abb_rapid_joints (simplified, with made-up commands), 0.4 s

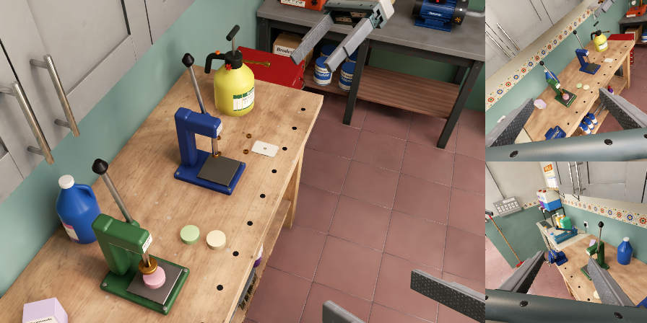R joints 94 128 -79 132 -45 43 -18, 366 -485 531, 80 47 -38, 35 -87 -35, 86. L joints 64 26 -28 138 -101 88 6, 478 1 558, 32 -80 -50, -94 -19 -29, 128. Torso joints 799. Camera 685 183 1031, -17 -66 -73, -97 26 0
T_ROB_R: MoveAbsJ [93.6,128.5,-78.6,131.8,-45.0,43.1,-17.5], v10, fine, tool0;
T_ROB_R: g_MoveTo 85.9;
T_ROB_L: MoveAbsJ [64.3,26.1,-27.6,137.8,-100.6,88.1,5.7], v10, fine, tool0;
T_ROB_L: g_MoveTo 128.0;
Set_torso [799.3];

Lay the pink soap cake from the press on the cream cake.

T_ROB_R: MoveAbsJ [84.7,121.4,-95.0,134.1,-65.2,8.7,-13.9], v300, fine, tool0;
T_ROB_L: MoveAbsJ [64.0,26.2,-27.6,137.9,-100.8,87.9,5.5], v10, fine, tool0;
Set_torso [801.1];
